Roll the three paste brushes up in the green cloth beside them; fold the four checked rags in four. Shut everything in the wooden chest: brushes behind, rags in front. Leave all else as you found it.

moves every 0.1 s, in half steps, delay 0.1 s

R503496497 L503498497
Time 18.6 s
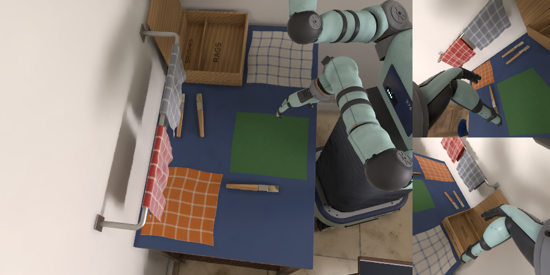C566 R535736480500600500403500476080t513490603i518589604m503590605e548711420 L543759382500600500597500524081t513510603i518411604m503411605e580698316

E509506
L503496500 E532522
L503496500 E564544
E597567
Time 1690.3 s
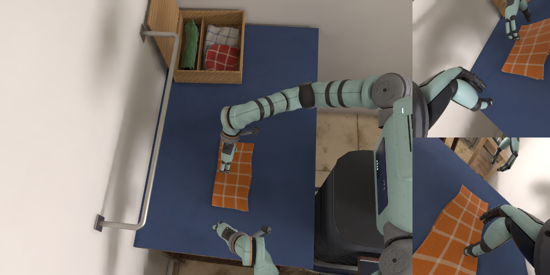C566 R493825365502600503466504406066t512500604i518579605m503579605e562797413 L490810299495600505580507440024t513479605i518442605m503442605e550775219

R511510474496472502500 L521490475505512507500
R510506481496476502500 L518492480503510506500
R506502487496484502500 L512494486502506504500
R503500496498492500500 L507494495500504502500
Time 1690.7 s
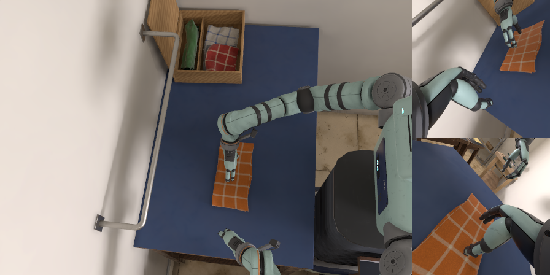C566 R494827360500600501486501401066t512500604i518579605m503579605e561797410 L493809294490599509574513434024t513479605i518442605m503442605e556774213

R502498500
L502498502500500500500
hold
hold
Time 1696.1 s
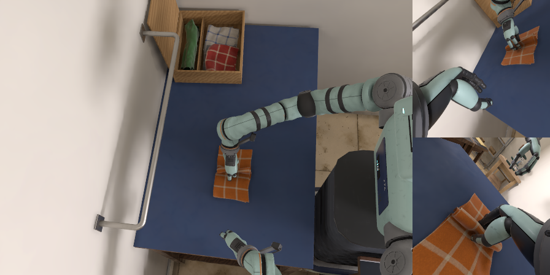C566 R494836359500600500488500401006t512526605i518543606m504546606e562799408 L494809294490599509574514434024t513479605i518442605m503442605e556773213

Rt500502499i500494498m500494499
Rt501507498m500498499
Rt501513496i499494497m500497498
Rt502519494i498491496m500496497
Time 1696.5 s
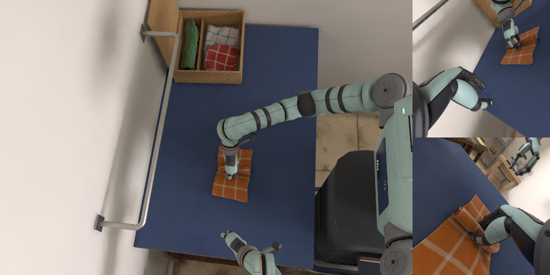C566 R494836359500600500488500401002t512527605i518541605m504544605e562799408 L494809294490599509574514434024t513479605i518442605m503442605e556773213

Rt502519494i498490496
hold
hold
hold
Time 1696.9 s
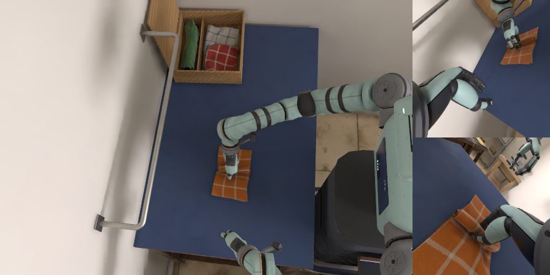C566 R494836359500600500488500401000t511529605i514541605m503543604e562800408 L494809294490599509574514434024t513479605i518442605m503442605e556773213

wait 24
R502500502
R502496502
R500490502
R502484502
R504478501e498498496
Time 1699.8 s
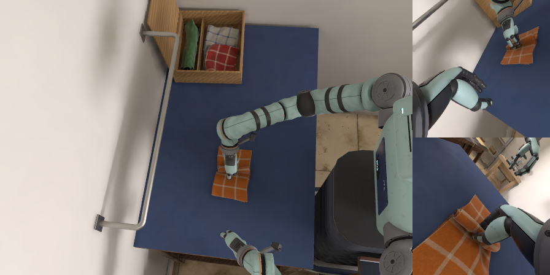C566 R494834359500600500488500401000t511529605i514541605m503543604e562799408 L494809294490599509574514434024t513479605i518442605m503442605e556773213

R502476500
R502476500
R504476501
R504472501
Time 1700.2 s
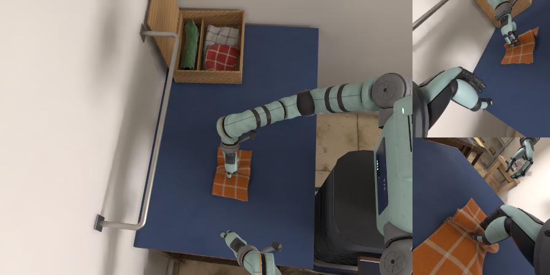C566 R494830359500600500488500401000t511529605i514541605m503543604e561798409 L494809294490599509574514434024t513479605i518442605m503442605e556773213

R504468501
R506464499
R506462499
R506464501
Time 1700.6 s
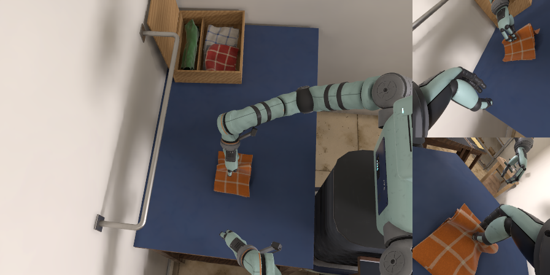C566 R495822359500600500488500401000t511529605i514541605m503543604e560796411 L494809294490599509574514434024t513479605i518442605m503442605e556773213

R506464501
R508462499
R508462501
R506462501
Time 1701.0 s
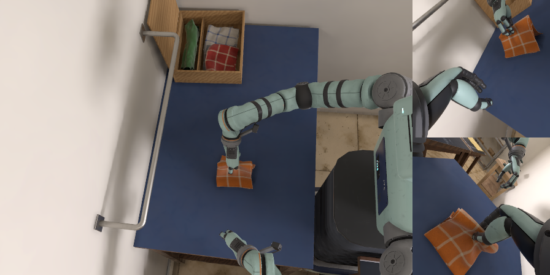C566 R496815359500600500488500401000t511529605i514541605m503543604e558793413 L494809294490599509574514434024t513479605i518442605m503442605e556773213

R506462501
R506462501
R506464501
R508464499
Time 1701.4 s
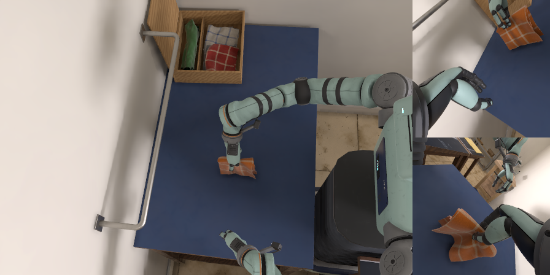C566 R497806359500600500488500401000t511529605i514541605m503543604e556789416 L494809294490599509574514434024t513479605i518442605m503442605e556773213

R508468499
R504476501e494494497
R504482501
hold
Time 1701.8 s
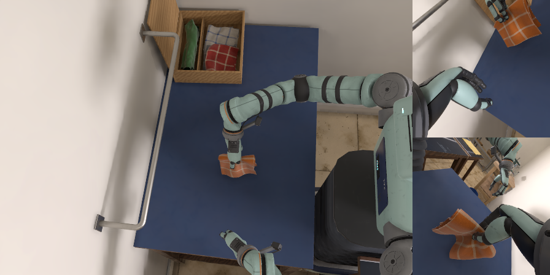C566 R498802359500600500488500401000t511529605i514541605m503543604e555787416 L494809294490599509574514434024t513479605i518442605m503442605e556773213

hold
hold
hold
hold
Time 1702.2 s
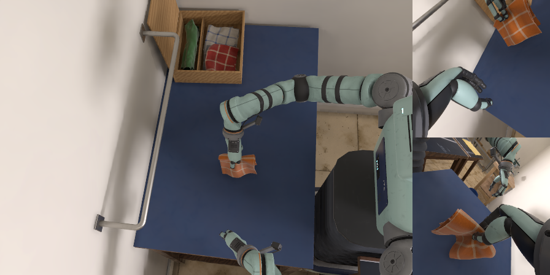C566 R498802359500600500488500401000t511529605i514541605m503543604e555787416 L494809294490599509574514434024t513479605i518442605m503442605e556773213

hold
hold
B500497500
B500488500
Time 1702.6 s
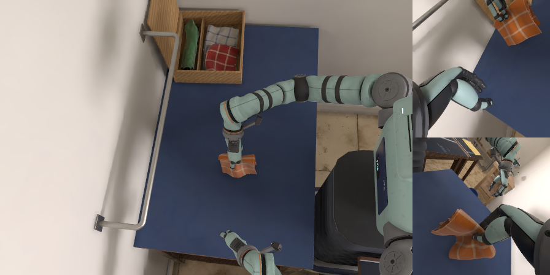C566 R498802359500600500488500401000t511529605i514541605m503543604e555787417 L494809294490599509574514434024t513479605i518442605m503442605e556773213

B499476500
B499463499
B499452499
B499445499
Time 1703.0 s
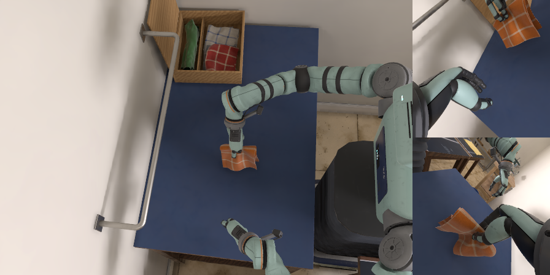C566 R500802374500600500488500401000t511529605i514541605m503543604e558787432 L496809309490599510573514434024t513479605i518442605m503442605e557774229

B499441499
B499440499
R501496496 B499444499
B499450499
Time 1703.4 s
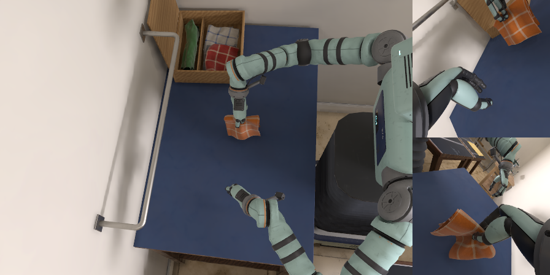C566 R504802401500600500487500401000t511529605i514541605m503543604e561787458 L500809336490599509573514433024t513479605i518442605m503442605e561773254

B499459499
B499470500
B500484500
hold
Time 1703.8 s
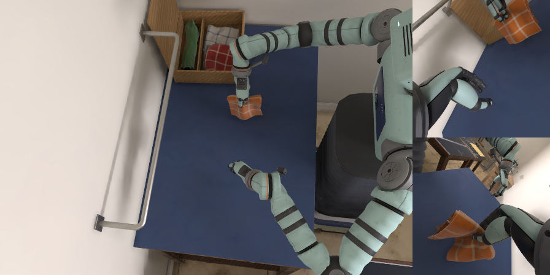C566 R506802415500600499487499401000t511529605i514541605m503543604e563787471 L502809350490599509573513433024t513479605i518442605m503442605e563773268

hold
hold
hold
hold
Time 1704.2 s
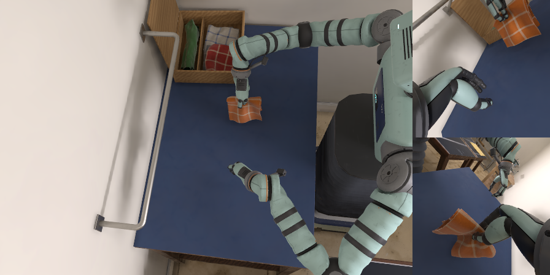C566 R506802413500600500487500401000t511529605i514541605m503543604e563787471 L501809348490599510573514433024t513479605i518442605m503442605e563773268

hold
hold
hold
hold
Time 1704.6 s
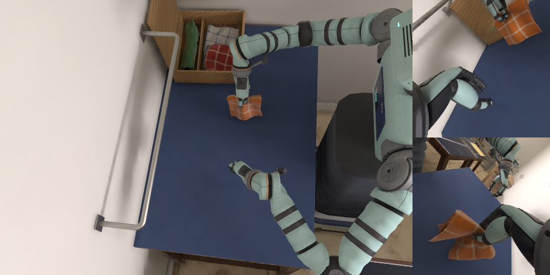C566 R506802414500600500487500401000t511529605i514541605m503543604e564787471 L501809349490599509573514433024t513479605i518442605m503442605e563773268

hold
hold
hold
hold
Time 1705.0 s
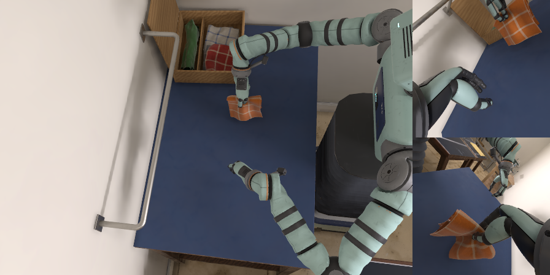C566 R506802414500600500487500401000t511529605i514541605m503543604e563787471 L501809349490599509573514433024t513479605i518442605m503442605e563773268

hold
hold
hold
hold
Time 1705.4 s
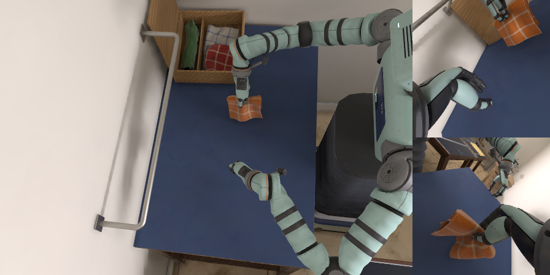C566 R506802414500600500487500401000t511529605i514541605m503543604e564787471 L501809349490599509573514433024t513479605i518442605m503442605e563773268

hold
hold
hold
hold
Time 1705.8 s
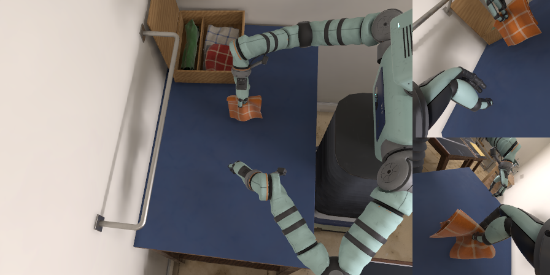C566 R506802414500600500487500401000t511529605i514541605m503543604e564787471 L501809349490599509573514433024t513479605i518442605m503442605e563773268

hold
hold
hold
hold
hold
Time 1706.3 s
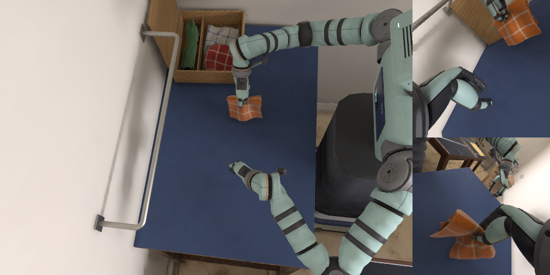C566 R506802414500600500487500401000t511529605i514541605m503543604e564787471 L501809349490599509573514433024t513479605i518442605m503442605e563773268

Re499506490
Re502524467
Re503536445
Re503538435
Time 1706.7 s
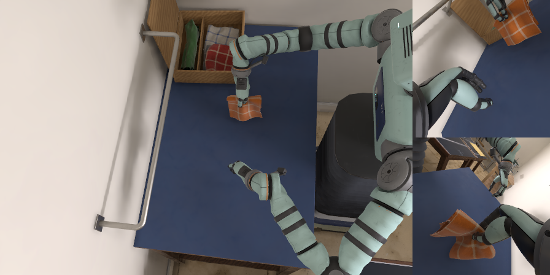C566 R506802414501600500487500401000t511529605i514541605m503543604e564792465 L501809349490599509573514433024t513479605i518442605m503442605e563773268

R502496500e503532431
Re501524431
hold
Re500504482
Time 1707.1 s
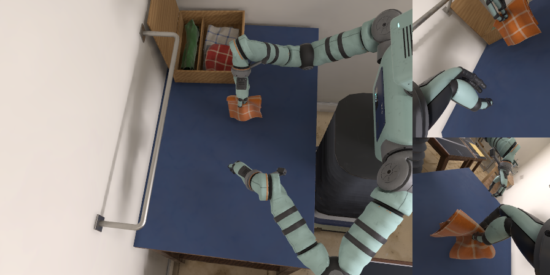C566 R506802414501600499487500401000t511529605i514541605m503543604e565797453 L501809349490599509573514433024t513479605i518442605m503442605e563773268

hold
hold
hold
R505496509502506500500
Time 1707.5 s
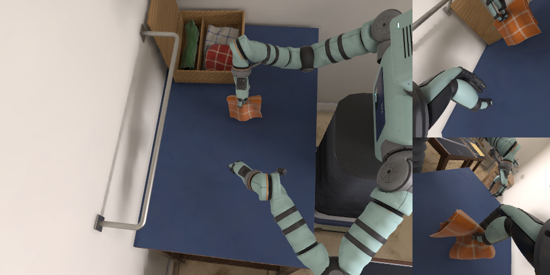C566 R506802414501600500487500401000t511529605i514541605m503543604e565797452 L501809349490599509573514433024t513479605i518442605m503442605e563773268

R509494519502512502500e507502523
R514492528502516502500e511502539
R515490536502522500500
R515490536504524499500
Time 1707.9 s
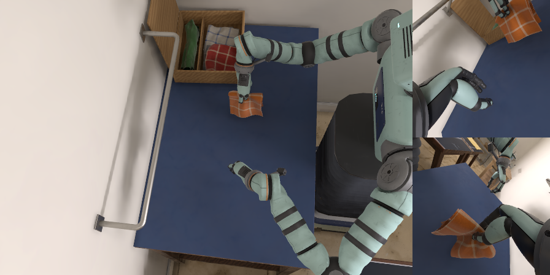C566 R508800419500600502475502403000t511529605i514541605m503543604e568798459 L501809349490599509573514433024t513479605i518442605m503442605e563773268

R515492536504524499500
R515490536504524499500
R515490538504524501500
R515490538504524501500
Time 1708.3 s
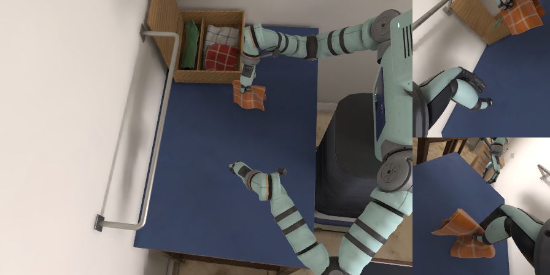C566 R511799428500600505457505410000t511529605i514541605m503543604e572799466 L501809349490599509573514433024t513479605i518442605m503442605e563773268

R517492536504524499500e515504522
R515492536504522499500e515502520
R513492539504522499500e515500524
R514494541504524499500e516498528
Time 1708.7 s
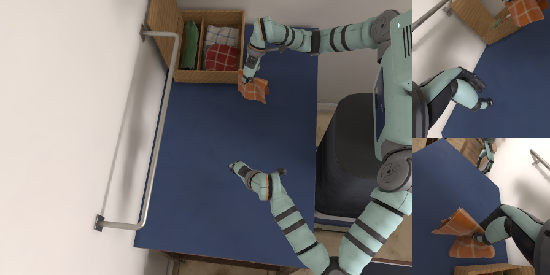C566 R514798436501600508441507419000t511529605i514541605m503543604e576800472 L501809349490599509573514433024t513479605i518442605m503442605e563773268

R514496541504524497500e516498528
R514496541506524497500e516496526
R514494541506524497500e516494526
R514494541506524497500e518496526
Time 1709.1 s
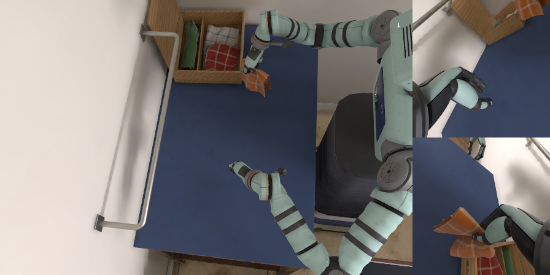C566 R516797445505599511427511432000t511529605i514541605m503543604e580799479 L501809349490599509573514433024t513479605i518442605m503442605e563773268

R514496541504524497500
R514496541504524499500
R514496541506522499500
R514496543506522497500
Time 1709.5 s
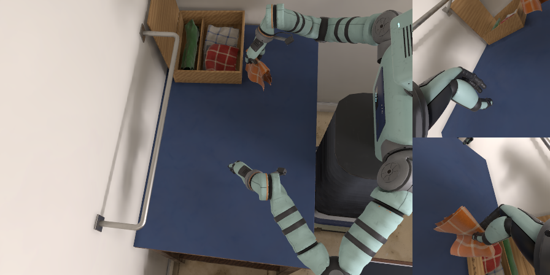C566 R519797454508599513416514447000t511529605i514541605m503543604e584798485 L501809349490599509573514433024t513479605i518442605m503442605e563773268

R514494541504524497500e515494520
R514496541504524497500
R511496539506524499500
R511494533506520499500
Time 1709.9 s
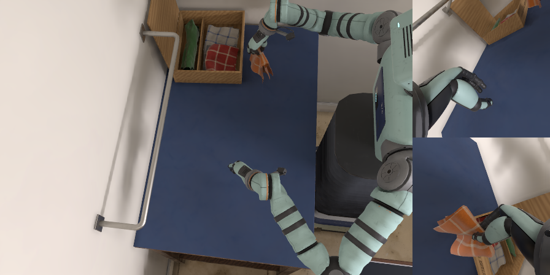C566 R521797463512598515408516464000t511529605i514541605m503543604e588796490 L501809349490599509573514433024t513479605i518442605m503442605e563774268

R509496523504512499500
R506498511502506500500
hold
hold
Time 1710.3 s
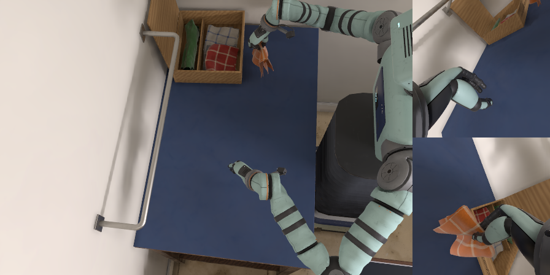C566 R522797467513598516406517470000t511529605i514541605m503543604e590795493 L501809349490599509573514433024t513479605i518442605m503442605e563774268

R502496500
hold
hold
hold
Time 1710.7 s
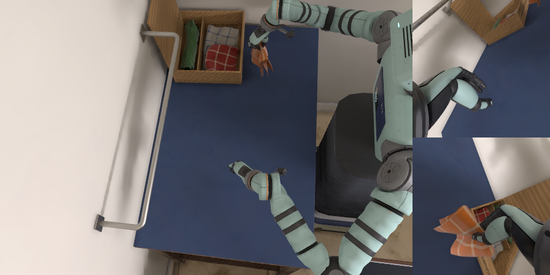C566 R522796467513598516406518470000t511529605i514541605m503543604e590795493 L501809349490599509573514433024t513479605i518442605m503442605e563774268

hold
hold
hold
hold
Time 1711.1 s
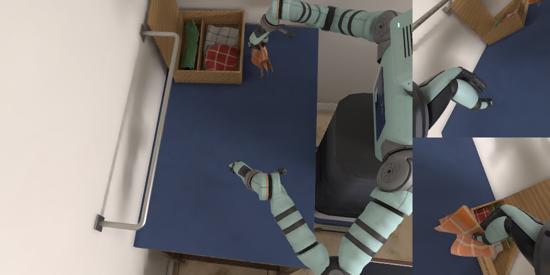C566 R522796467513598516406518470000t511529605i514541605m503543604e590795493 L501809349490599509573514433024t513479605i518442605m503442605e563774268

hold
hold
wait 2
Re491518477
Re484532456
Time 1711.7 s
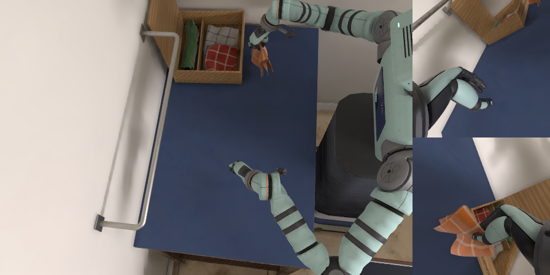C566 R522796467513598516406518470000t511529605i514541605m503543604e589796491 L501809349490599509573514433024t513479605i518442605m503442605e563774268

Re481534448
Re482528454
R502496500500500500500
hold
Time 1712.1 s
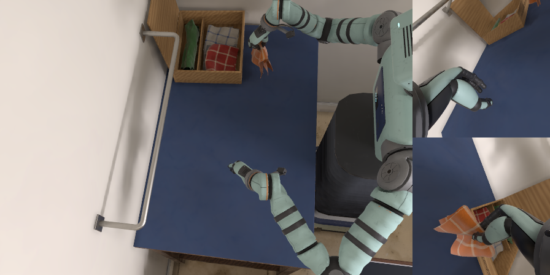C566 R522797466513598515406517469000t511529605i514541605m503543604e586802483 L501809349490599509573514433024t513479605i518442605m503442605e563774268

hold
hold
hold
R503498506502504500500
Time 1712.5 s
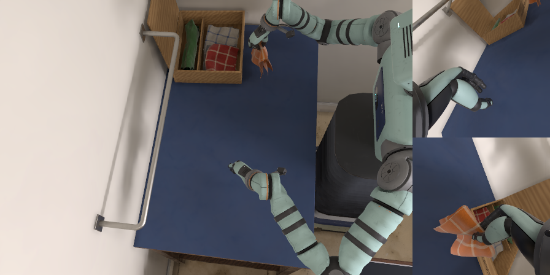C566 R523796467513598515406517469000t511529605i514541605m503543604e586801483 L501809349490599509573514433024t513479605i518442605m503442605e563774268

R504498514502508498500
R505498525502512498500e512484527
R505498538504516497500e517476538
R508500543503518495500e518474540
